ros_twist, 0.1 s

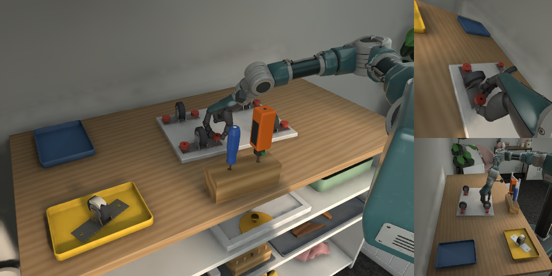R 549 -215 44, -3 9 -100, 98 18 -1, 22, tips 15 29 124, 23 66 125, 6 65 125, -10 43 56, -22 41 51. Base. Camera 128 501 557, 46 -71 -54, -83 -55 3

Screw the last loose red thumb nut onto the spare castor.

twist: {linear: {x: -0.004, y: 0.002, z: -0.015}, angular: {x: 0.00, y: 0.00, z: 0.00}}
gripper: {position: 0.006}
thumb: {thumb_x: -0.001, thumb_y: -0.015, thumb_z: 0.005}
index: {index_x: 0.000, index_y: 0.000, index_z: 0.000}
middle: {middle_x: 0.000, middle_y: 0.000, middle_z: 0.000}
ring: {ring_x: 0.000, ring_y: 0.000, ring_z: 0.000}
little: {little_x: 0.000, little_y: 0.000, little_z: 0.000}
cmd_vel: {linear: {x: 0.000, y: 0.000}, angular: {z: 0.00}}
